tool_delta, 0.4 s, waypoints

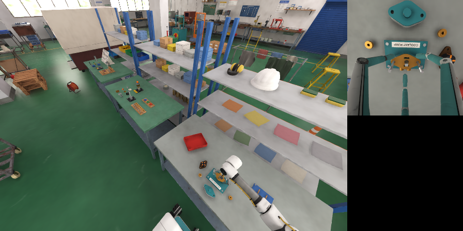R 390 1052 318, 0 100 1, -23 -1 97, 74, tips 0 -42 199, 37 21 199, -40 23 200. Base. Camera 1987, 0 71 71, 100 0 0

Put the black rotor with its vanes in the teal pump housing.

R506514433500500500474t500514498i484491498m518490497
